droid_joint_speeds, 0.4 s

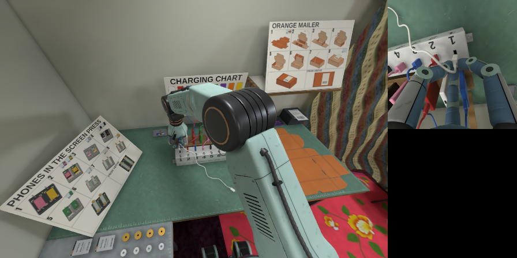R joints -23 36 77 -5 64 -20, 507 219 129, -8 -5 -100, 69 71 -9, 1, tips 0 -4 147, 13 10 146, -3 4 146. Torso joints 244. Base. Camera 55 201 695, 70 -8 -71, -12 -99 0

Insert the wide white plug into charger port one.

[0.01, 0.10, -0.10, 0.03, 0.10, -0.30, 1.00, 0.000, 0.000, 0.000, 0.000, 0.000, 0.000, 0.000, 0.000, 0.000, 0.000, 0.000, 0.000, 0.000]
